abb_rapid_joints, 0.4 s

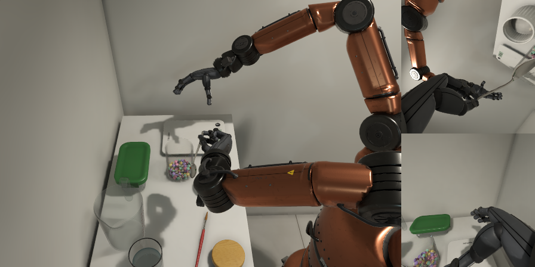R joints 49 19 30 100 36 14 -19, 566 -338 207, 38 60 -71, 85 -53 0, 81, tips 13 -21 97, 18 98 99, 3 99 100, -10 99 97. L joints -12 41 0 85 -113 -66 -28, 535 -107 259, 55 -82 -16, 84 54 12, 0, tips 13 -33 104, 22 -40 104, 6 -44 105, -8 -36 47. Torso joints 23. Camera 561 525 851, -2 -74 -68, -100 3 0
T_ROB_R: MoveAbsJ [49.4,19.3,30.2,100.3,36.2,14.2,-18.9], vmax, fine, tool0;
T_ROB_R: g_MoveTo 80.6;
T_ROB_R: Set_thumb [12.7,-20.9,97.3];
T_ROB_R: Set_index [17.7,98.4,99.0];
T_ROB_R: Set_middle [3.4,98.8,100.0];
T_ROB_R: Set_ring [-10.3,99.0,96.8];
T_ROB_L: MoveAbsJ [-11.8,41.3,0.2,84.7,-113.0,-66.4,-27.7], vmax, fine, tool0;
T_ROB_L: g_MoveTo 0.0;
T_ROB_L: Set_thumb [13.5,-32.6,104.3];
T_ROB_L: Set_index [22.2,-40.3,103.9];
T_ROB_L: Set_middle [5.7,-43.8,105.1];
T_ROB_L: Set_ring [-8.2,-35.9,46.9];
Set_torso [22.6];

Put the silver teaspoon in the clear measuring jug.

T_ROB_R: MoveAbsJ [58.6,21.7,41.9,104.6,42.6,6.8,-26.2], vmax, fine, tool0;
T_ROB_R: Set_thumb [12.6,-20.0,98.6];
T_ROB_R: Set_index [17.7,97.8,98.3];
T_ROB_R: Set_middle [3.4,99.2,100.3];
T_ROB_R: Set_ring [-10.4,98.8,96.9];
T_ROB_L: MoveAbsJ [-12.1,37.7,-1.0,86.5,-104.3,-55.1,-21.3], vmax, fine, tool0;
T_ROB_L: Set_thumb [16.5,-50.2,97.1];
T_ROB_L: Set_index [16.9,-30.6,98.7];
T_ROB_L: Set_middle [4.8,-37.4,101.8];
T_ROB_L: Set_ring [-8.2,-35.9,46.8];
